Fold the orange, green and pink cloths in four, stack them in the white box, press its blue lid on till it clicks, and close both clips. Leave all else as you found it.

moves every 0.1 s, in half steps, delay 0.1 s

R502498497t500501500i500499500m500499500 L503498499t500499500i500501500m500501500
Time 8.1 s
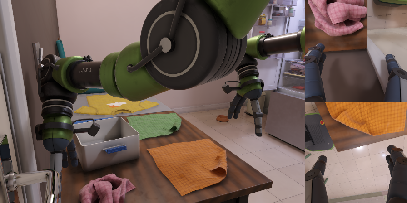C516 R576567420500600500482500598126t500425646i512574647m488574647e618485368 L452577357500600500518500402126t500575645i512426647m488426647e513502320

R499502504506506502500t500509500i500491500m500491500 L496498509507494507500t500491500i500509500m500509500
R494508515517518504500t500512500i500488500m500488500 L486500524519484518500t500488500i500512500m500512500
R491516523525530505500t500511500i500489500m500489500 L479498539531472529500t500489500i500511500m500511500
R493518524530540506500t500510499i500490499m500490499 L477494548540462534500t500489500i500511500m500511500
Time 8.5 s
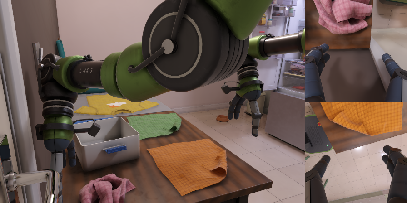C516 R575568422499600505488495599111t500435646i512563647m488563647e619486367 L450578360495600505522506403112t500565646i512436647m488436647e514503320

R494518520530546506500t500511500i500489500m500489500 L482488551542452534500t500489500i500511500m500511500
R495516514529552507500t500511500i500489500m500489500 L491482549545444530500t500489500i500511500m500511500
R497512505526556508500t500512500i500488500m500488500 L502478543544438525500t500489500i500511500m500511500
R499510497522558510500t500511500i500489500m500489500 L514476536544434518500t500489500i500511500m500511500
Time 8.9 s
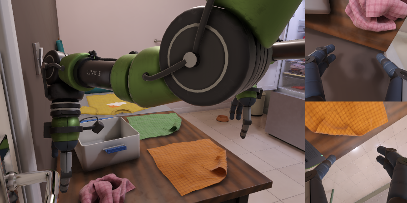C516 R574571426500597523518478596082t500450646i512549647m488549647e623494359 L446576369470592525546537419083t500551646i512450647m488450647e521506314

R500508486518560510500t500511500i500489500m500489500 L527474531539432510500t500489500i500511500m500511500
R502506475514560512500t500511500i500488500m500488500 L542476524538430501500t500489500i500511500m500511500
R503506461509562511500t500512500i500488500m500488500 L561482517533430494500t500489500i500512500m500512500
R503506449504562512500t500512500i500488500m500488500 L578488510530430484500t500488500i500512500m500512500
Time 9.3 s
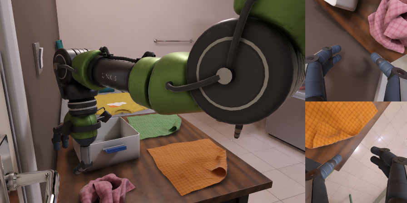C516 R574573423504595530550472582055t500463646i512535647m488535647e629501350 L452572374456585529570552452057t500538646i512464647m488464647e528509309

R502504433498562513500t500504499i500497499m500497499 L599494504524430475500t500498500i500501500m500501500
R501504421493560514500t500514497i500489498m500489498 L616498499520430467500t500490497i500508498m500508498
R499504405487560515500t500504499i500497499m500497499 L637504491511434462500t500495500i500505500m500505500
R497504394483558515500t500513497i500490498m500490498 L651508484504438455500t500491498i500507499m500507499
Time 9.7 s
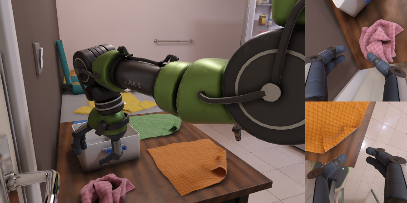C516 R573574411507596526576478561033t500475644i512526646m488526646e635506339 L469572375459589523589544490038t500528645i512472646m488472646e537511302

R494502385478556514500t500498501i500501501m500501501 L662508479497444452500t500482495i500514497m500514497
R492498381475552515500t500505499i500496500m500496500 L666506472492450448500t500496499i500503499m500503499
R490496382475546515500t500494502i500503501m500503501 L661504469486460449500t500506502i500497501m500497501
R490496390477540513500i500502501m500502501 L653500466484466453500i500494502m500494502
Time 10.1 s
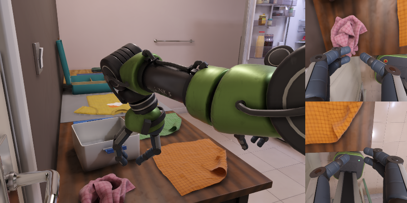C516 R572574392505599512593491537028t500478644i512523646m488523646e642510327 L495573371480597510597518516025t500521644i512478645m488478645e544512295

R491496407480532511500 L629498469484474460500
R493494425484524509500 L602496475487482469500
R496496449488516507500 L567498483490488479500
R497498472
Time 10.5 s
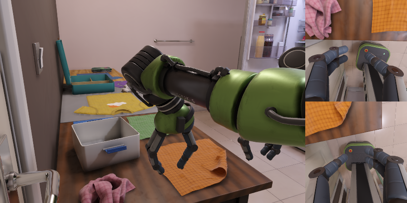C516 R570573380501600502597498523036t500473645i512526647m488526647e646511321 L513573367497600502596503527035t500527645i512475647m488475647e547512291

hold
L504498498
hold
hold
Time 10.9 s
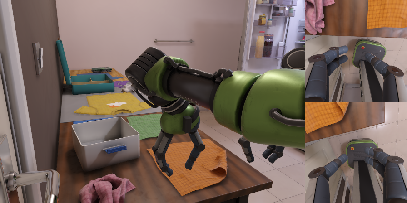C516 R570573378500600500598500521036t500473645i512526647m488526647e647512320 L516573366500600500596500529035t500527645i512475647m488475647e548512290

R502498497
hold
L502498497
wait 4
B502496502
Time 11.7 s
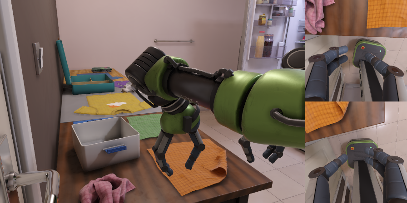C516 R570573377500600500598500521036t500473645i512526647m488526647e648512319 L516573366500600500596500529035t500527645i512475647m488475647e548512290

B506490505
B510483509
B513477512
B517471514
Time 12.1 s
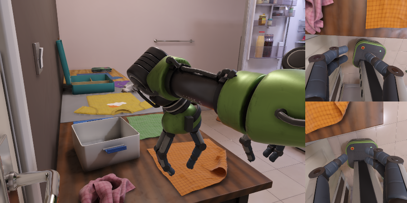C516 R572573380500600500597500523036t500473645i512526647m488526647e652512325 L518573367501600500595500531035t500527645i512475647m488475647e553512293

B521465517
B524460520
B526456523
B529452525
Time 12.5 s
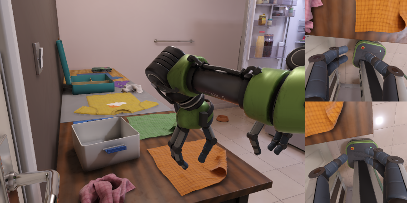C516 R581573391500600500596500528036t500473645i512526647m488526647e664512341 L528573375500600500593500536035t500527645i512475647m488475647e567512303

B532447528
B534444529
B535441530
B537440531
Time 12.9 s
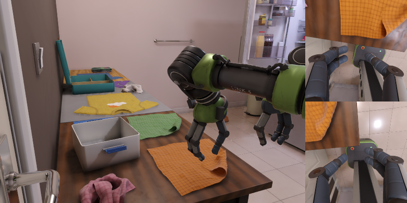C516 R592573406500600500593500536036t500473645i512526647m488526647e680512365 L540573386500600500590500543035t500527645i512475647m488475647e586512319

B538438532
B538438532
B537438532
B537439532
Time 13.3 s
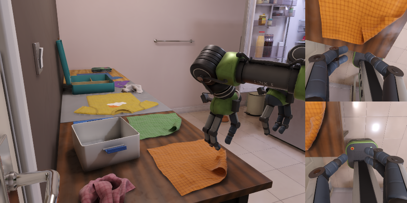C516 R603573426500600500589500545036t500473645i512526647m488526647e694512393 L554573401500600500586500552035t500527645i512475647m488475647e606512338

B536440531
B535442530
B533445529
B531448527
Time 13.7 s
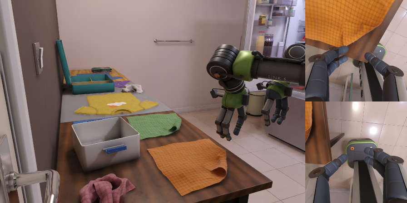C516 R612573445500600500585500553036t500473645i512526647m488526647e706512420 L565573416500600500580500560035t500527645i512475647m488475647e623512358

B529452525
B526457522
B523462520
B519467517
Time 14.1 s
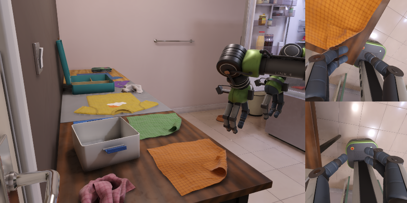C516 R618573461500600500581500559036t500473645i512526647m488526647e713512441 L573573429500600500576500565035t500527645i512475647m488475647e634512373

B516473514
B512479510
B509485507
B505492504
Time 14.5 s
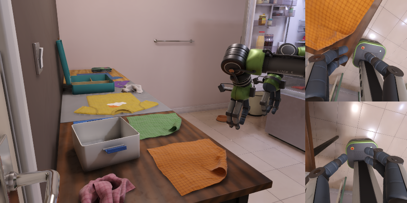C516 R621573470500600500579500562036t500473645i512526647m488526647e716512452 L577573436500600500573500568035t500527645i512475647m488475647e640512382

B502497503
B504498507
B511496514
B518494523
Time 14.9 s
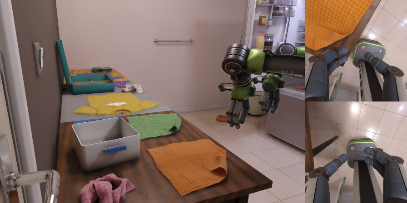C516 R620573470500600500577500563036t500473645i512526647m488526647e714512456 L577573435500600500572500569035t500527645i512475647m488475647e640512383

B524491530
B529489538
B535487545
B540486552
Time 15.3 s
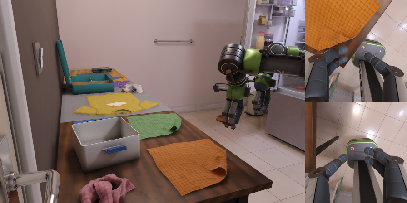C516 R610573475500600500571500571036t500473645i512526647m488526647e704512470 L571573435500600500565500576035t500527645i512475647m488475647e638512390

B545485558
B549484564
B553483569
B557482573
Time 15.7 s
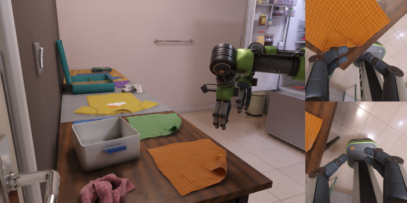C516 R594573478500600500559500581036t500473645i512526647m488526647e690512486 L561573433500600500553500585035t500527645i512475647m488475647e635512398

B560481576
B562480579
B563480582
B564480583
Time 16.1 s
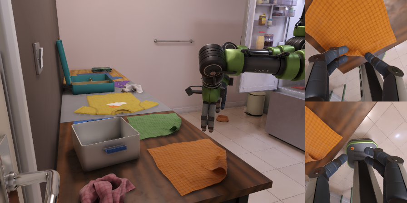C516 R566573478500600500537500593036t500473645i512526647m488526647e652512513 L546573427500600500529500596035t500527645i512475647m488475647e625512412

B564480583
B564481582
B563481581
B561481579
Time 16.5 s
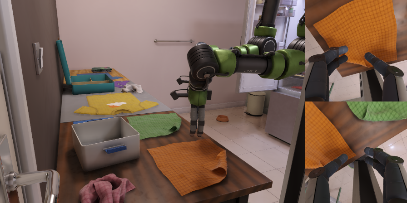C516 R540573471500600500513500599036t500473645i512526647m488526647e616512526 L533573417500600500505500600035t500527645i512475647m488475647e614512422

B559481577
B556482573
B553482568
B549484563
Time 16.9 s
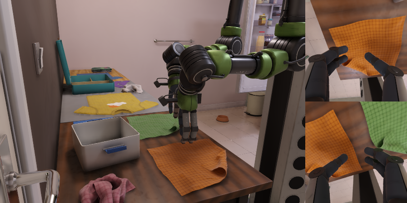C516 R518573460500600500490500600036t500473645i512526647m488526647e581512530 L524573405500600500482500598035t500527645i512475647m488475647e602512428

B544485558
B539487552
B534488545
B529490537
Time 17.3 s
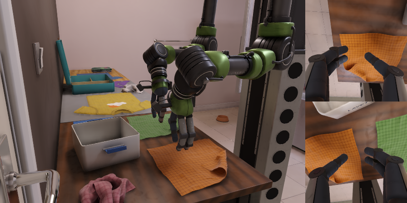C516 R506573449500600500475500597036t500473645i512526647m488526647e561512529 L519573396500600500468500595035t500527645i512475647m488475647e595512431

B523491530
B517493522
B511496514
B505498506
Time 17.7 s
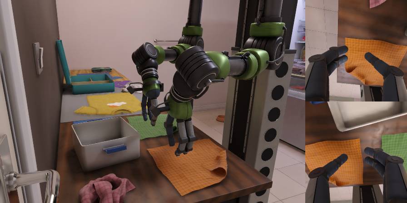C516 R498573442500600500466500594036t500473645i512526647m488526647e545512526 L517573390500600500458500591035t500527645i512475647m488475647e588512432

hold
hold
hold
hold
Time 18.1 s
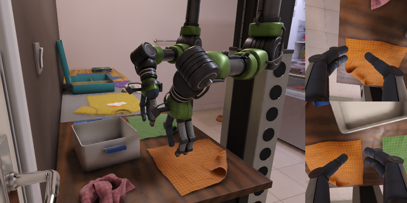C516 R498573441500600500465500594036t500473645i512526647m488526647e545512526 L518573389500600500458500591035t500527645i512475647m488475647e588512432

hold
R507520497 L507520500
R514540493500498500500 L517540497500498500500
R521568490 L523570494
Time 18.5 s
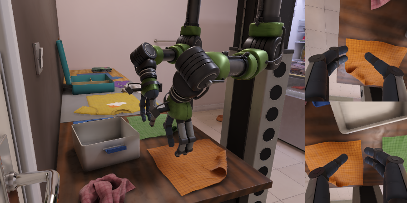C516 R498575441500600500465500594036t500473645i512526647m488526647e544512526 L518574389500600500458500591035t500527645i512475647m488475647e588512432

R518588491500498500500 L523588494
R514598493 L517598497
R507598497 L508598498
R504586501 L503586499
